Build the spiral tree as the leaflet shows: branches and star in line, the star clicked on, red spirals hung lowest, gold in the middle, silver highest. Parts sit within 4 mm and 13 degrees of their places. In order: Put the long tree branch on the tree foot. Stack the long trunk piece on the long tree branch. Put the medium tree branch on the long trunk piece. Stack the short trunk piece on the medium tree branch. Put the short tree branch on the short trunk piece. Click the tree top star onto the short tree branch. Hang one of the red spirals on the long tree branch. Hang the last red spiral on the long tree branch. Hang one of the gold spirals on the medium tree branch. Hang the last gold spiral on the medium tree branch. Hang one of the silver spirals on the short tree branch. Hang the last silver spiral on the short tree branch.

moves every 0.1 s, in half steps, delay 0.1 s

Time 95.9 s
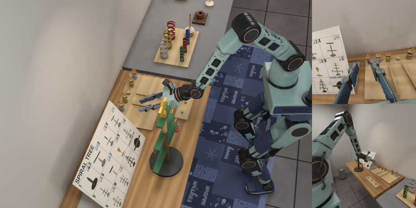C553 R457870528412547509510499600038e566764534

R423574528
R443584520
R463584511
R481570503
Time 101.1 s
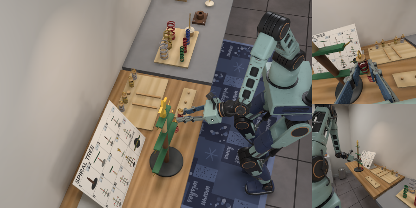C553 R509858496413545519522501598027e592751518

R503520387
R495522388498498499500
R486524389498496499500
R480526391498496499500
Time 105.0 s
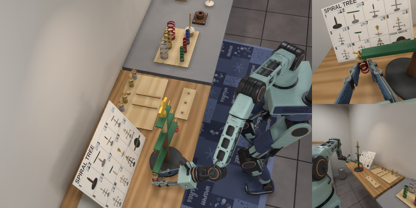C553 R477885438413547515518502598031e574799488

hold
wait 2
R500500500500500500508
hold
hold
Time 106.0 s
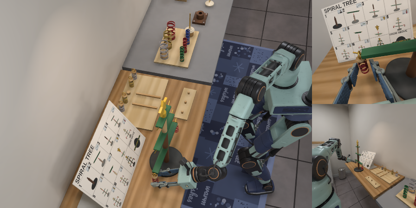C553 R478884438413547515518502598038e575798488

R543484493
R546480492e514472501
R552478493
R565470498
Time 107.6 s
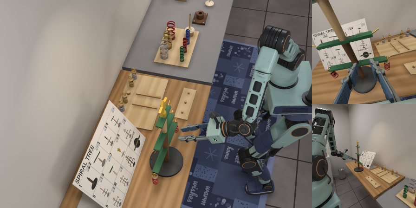C553 R507857484415547522525501597038e592753515

R458496608
R457500603503506499500
R453502604503506499500
R452504601500506500500
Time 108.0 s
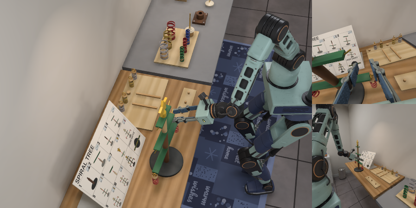C553 R498857508416547526530501595038e590750524

R451506603500506500500
R450510601500506500500
R447514602
R445516601500504500500
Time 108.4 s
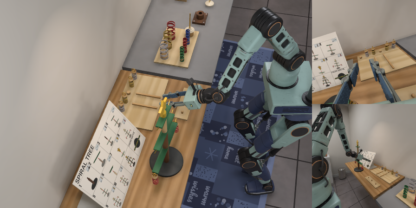C553 R486859530417547529534501594038e584750531

R446520599502506501500
R445524597502506501500
R445528597500504500500
R446534593499504502500
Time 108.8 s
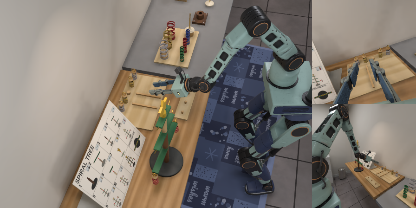C553 R474864552418547533537500593038e574755537

R447542591499504502500
R447550585500504500500
R451560582500504500500
R458570567500504500500
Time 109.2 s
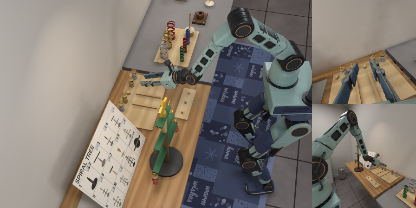C553 R463874572420547536541500591038e561766545

R468578550
R478572530
R489558513
R497536503
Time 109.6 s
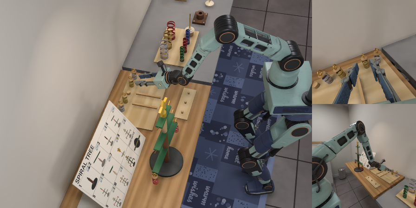C553 R456889582420547537542500591038e551779550

R500514500
hold
R501500498
hold
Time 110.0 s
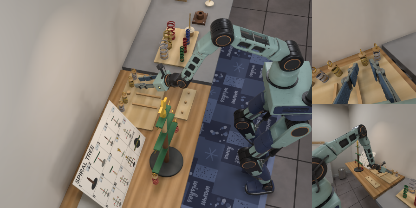C553 R456893582420547537542500591038e550781550

hold
R485510505500502500500
R470522512
R460528519
R460524521
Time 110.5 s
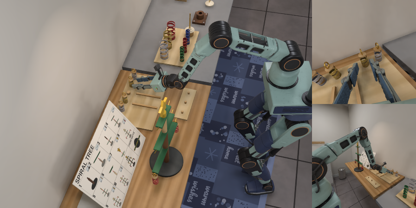C553 R451896585420547538543500590038e547786551

R466520517
R473514513
R486508508
hold
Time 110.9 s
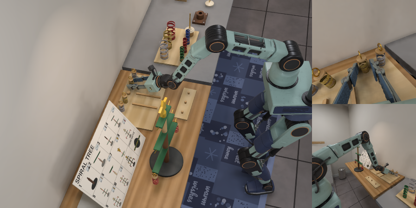C553 R445900588420547538543500590038e545791553

hold
hold
R500500500500500500485
hold
hold
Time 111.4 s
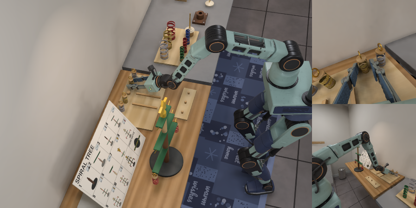C553 R445900588420547538543500590032e545791553

hold
hold
R500500500500500500494
hold
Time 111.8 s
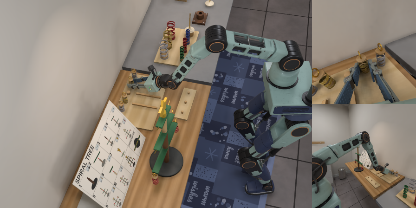C553 R445900588420547538543500590027e545791553

hold
R500484500
R501466498
R501450496
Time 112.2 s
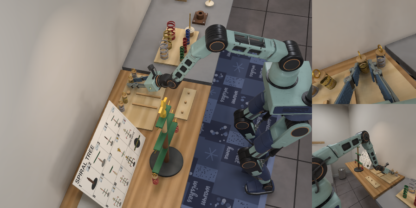C553 R445896587420547538543500590027e546789552

R506444491
R518432477500502500500
R531418459
R544418442500502500500
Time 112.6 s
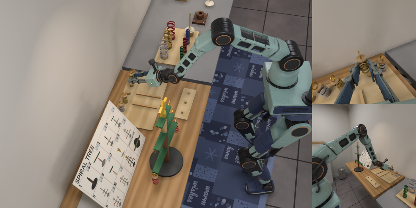C553 R449881582420547538543500590027e553775548

R553428431500504500500
R557438421
R561446416501504498500
R563454415501504498500
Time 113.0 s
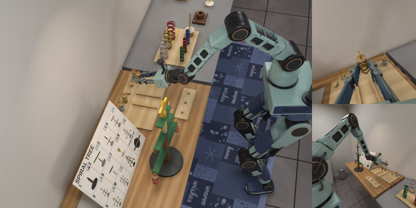C553 R461867566421547539544500590027e566762539

R565456412500504500500
R565462412500504500500
R564466409
R565468405500504500500
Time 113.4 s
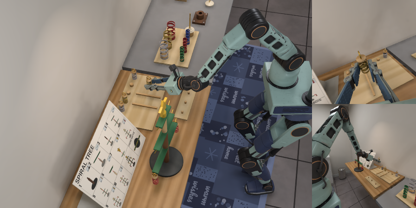C553 R475858546421547540546501589027e579753531

R566472410
R564476407499504497500
R564476407499504497500
R564478403500504500500
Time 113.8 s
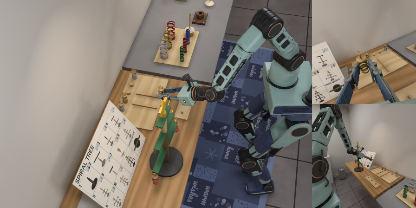C553 R490851525423548542548501588027e589749526

R561484406500504500500
R551490415
R537496427
R515506450
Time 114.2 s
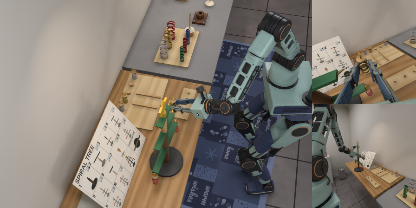C553 R501849507423548543550501587027e593749520

R496512471
R491510490
R497504497
hold
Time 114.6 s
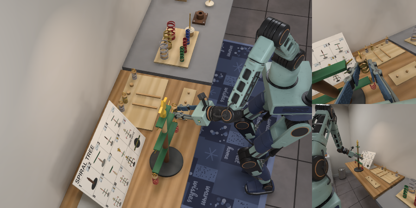C553 R500850503424548543550501587027e592751517

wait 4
R500502500
R500504500501502498500
R500504500
hold
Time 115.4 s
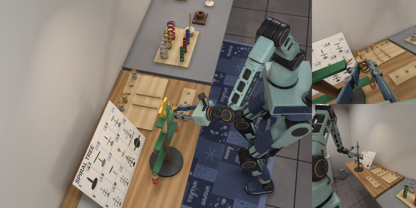C553 R500851503424548544550501586027e591752517

hold
R497504490502498501500
R494506483
R494506478
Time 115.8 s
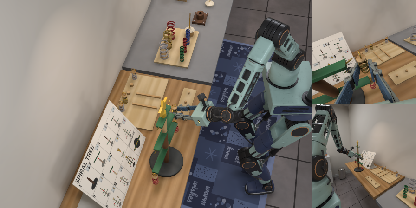C553 R500851502424548544550500587027e591753516

R493504480
R494504483
R495508485
R496508488
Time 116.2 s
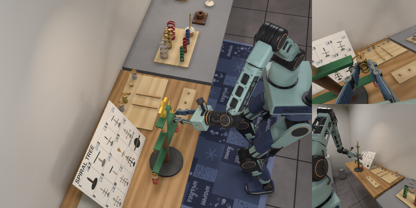C553 R498853498424548544550500587027e589755513

R496506488500498500500
R496506488
R497504490
hold
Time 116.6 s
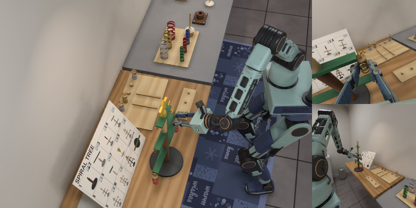C553 R498854495423548543549500587027e588757512

hold
hold
R500500500500500500510
hold
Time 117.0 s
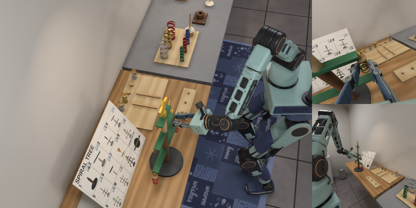C553 R498854495423548543549500587028e588756512

hold
hold
hold
R499502502500500500493
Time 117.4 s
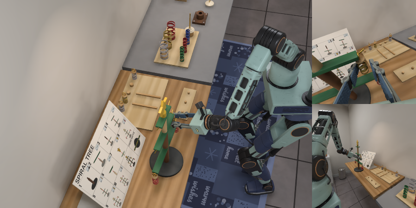C553 R498854495423548543549500587037e588757512

hold
R500500500
hold
hold
hold
